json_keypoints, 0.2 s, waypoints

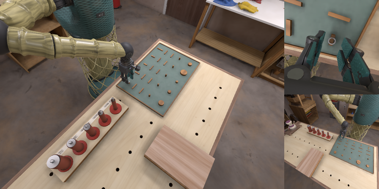R 592 -80 961, 0 0 -100, 26 -97 0, 38. Base. Camera 1072 -383 1697, -37 35 -86, 63 78 4
{"arm": {"points": [592.4, -80.0, 1080.6, 584.9, -51.8, 960.6, 599.9, -108.3, 960.7]}, "base": [0.0, 0.0, 0.000]}

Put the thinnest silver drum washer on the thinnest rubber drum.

{"arm": {"points": [593.3, -79.6, 1067.4, 585.5, -51.5, 947.4, 601.0, -107.9, 947.4]}}
